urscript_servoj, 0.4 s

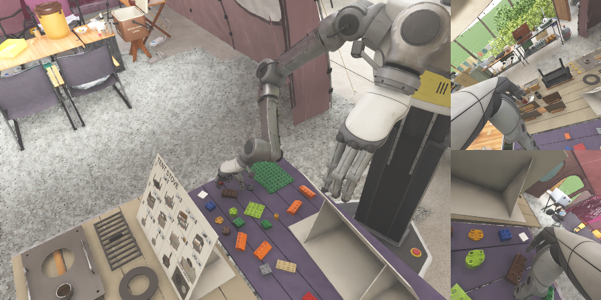R joints 6 51 -48 99 3 -78 113, 477 -457 47, -1 0 -100, 50 -86 0, 50, tips 11 5 134, 16 96 136, 7 47 80, -10 43 71. L joints 91 44 -59 110 67 -97 80, 660 45 624, 0 0 -100, -100 0 0, 104, tips 9 10 133, 25 -112 135, 7 -113 135, -11 -113 131. Torso joints 840. Base. Camera 1090 192 1057, -51 -54 -67, -68 73 -7
servoj([0.1039, 0.8910, -0.8402, 1.7323, 0.0561, -1.3565, 1.9783]) # right
rq_move(131) # right
set_thumb([0.011, 0.005, 0.134]) # right
set_index([0.016, 0.096, 0.136]) # right
set_middle([0.007, 0.047, 0.080]) # right
set_ring([-0.010, 0.043, 0.071]) # right
servoj([1.5944, 0.7766, -1.0348, 1.9127, 1.1638, -1.6968, 1.3963]) # left
rq_move(0) # left
set_thumb([0.009, 0.010, 0.133]) # left
set_index([0.025, -0.112, 0.135]) # left
set_middle([0.007, -0.113, 0.135]) # left
set_ring([-0.011, -0.113, 0.131]) # left
set_torso([0.840])
set_base([0.000, 0.000, 0.0000])

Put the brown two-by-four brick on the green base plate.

servoj([0.1092, 0.8527, -0.8520, 1.6480, 0.0287, -1.3030, 1.9849]) # right
rq_move(130) # right
set_index([0.016, 0.095, 0.136]) # right
set_ring([-0.010, 0.043, 0.072]) # right
set_base([0.000, 0.000, -0.0001])
